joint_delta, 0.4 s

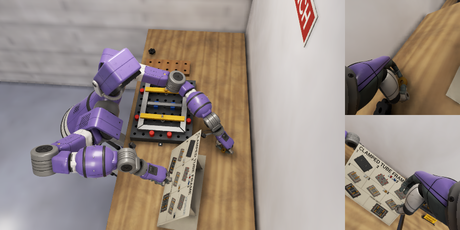R joints 68 134 -30 130 117 -47 16, 350 -380 326, 0 0 -100, 100 0 0, 40, tips 15 19 124, 24 75 126, 7 75 126, -10 41 66. L joints 100 8 -89 56 59 -45 27, 655 -54 16, 0 0 -100, -86 50 0, 12, tips 18 -27 107, 18 -64 108, 6 -44 65, -10 -41 58. Torso joints 406. Base. Camera 486 -875 1529, -7 56 -82, 100 9 -2

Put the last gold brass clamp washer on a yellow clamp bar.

R500500500500500500500499t500500500m500500500r500500500 L527619511705546465436488t500498498i501505498m500499499r500500500 B500500500
